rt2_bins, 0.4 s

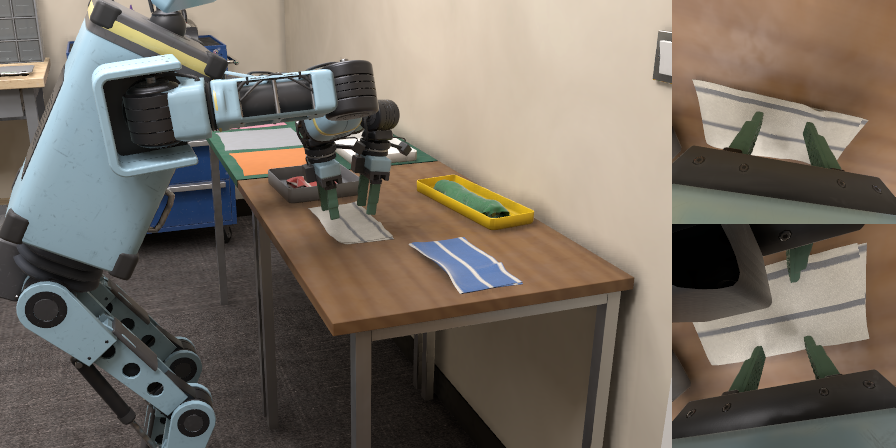R 448 10 821, 13 0 -99, 1 -100 0, 55. L 537 14 820, -14 0 -99, -1 -100 0, 57. Base. Camera -32 -1584 1381, 28 90 -34, 95 -30 -1

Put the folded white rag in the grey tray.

0 129 129 122 128 128 128 127 128 128 122 128 128 128 124 128 128 128
